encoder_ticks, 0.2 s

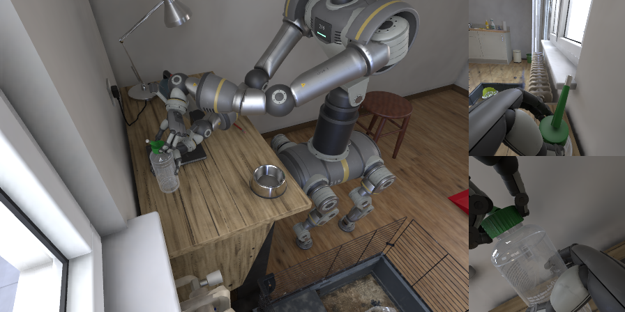R joints 59 -9 -29 42 -162 6 -106, 809 111 825, 40 86 -31, 91 -42 -1, 58, tips 13 5 104, 17 75 105, 3 76 105, -11 77 102, -23 75 92. L joints 81 -1 -54 50 -10 -102 150, 804 106 929, 68 16 -71, 23 -97 1, 34, tips 11 -12 104, 20 -59 105, 5 -60 105, -8 -35 48, -18 -35 43. Torso joints 198. Camera 820 746 1453, -27 -68 -69, -93 37 -1
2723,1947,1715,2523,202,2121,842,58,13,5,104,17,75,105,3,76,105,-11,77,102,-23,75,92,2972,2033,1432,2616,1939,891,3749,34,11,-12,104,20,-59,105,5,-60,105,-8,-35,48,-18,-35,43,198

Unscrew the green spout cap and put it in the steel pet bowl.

2724,1946,1715,2518,202,2114,842,43,14,59,84,17,44,100,4,60,103,-10,67,102,-22,72,93,2991,2007,1426,2554,1948,888,3777,20,15,-33,99,19,-51,103,5,-51,102,-8,-36,47,-18,-35,43,198
